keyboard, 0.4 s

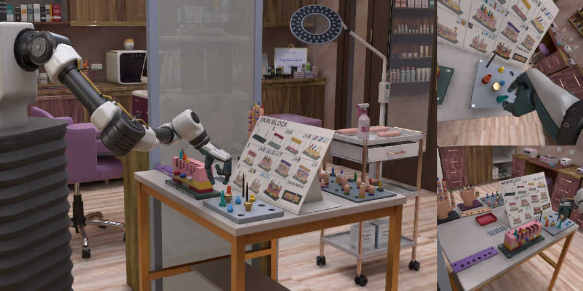R 1 488 1911, 0 100 0, 100 0 8, 12, tips 15 28 124, 15 66 125, 7 43 74, -10 41 66, -22 39 60. Base. Camera 588, 0 19 98, 100 0 0

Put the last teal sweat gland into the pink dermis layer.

> d8 f2 s9 e1
